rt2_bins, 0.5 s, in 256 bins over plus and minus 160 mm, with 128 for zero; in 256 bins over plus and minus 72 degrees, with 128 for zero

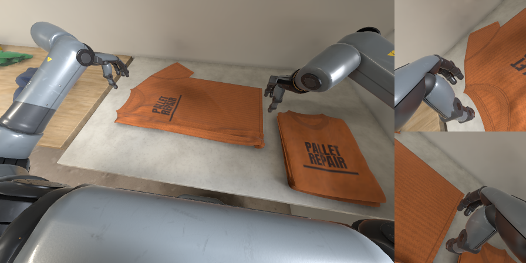R 520 -218 123, 0 0 -100, 100 -8 -1, 63, tips 17 7 123, 27 87 124, 6 87 124, -16 87 121. L 561 409 127, 2 0 -100, -100 9 -2, 63, tips 17 -7 123, 27 -86 124, 6 -87 124, -16 -86 121. Base. Head 8 58. Camera 119 9 488, 53 7 -85, 14 -99 0

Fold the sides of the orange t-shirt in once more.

0 156 125 129 128 128 127 86 128 128 128 128 128 128 128 128 128 128 128 128 157 127 130 128 130 128 87 128 128 128 128 128 128 128 128 128 128 128 128 128 128 128 128 128
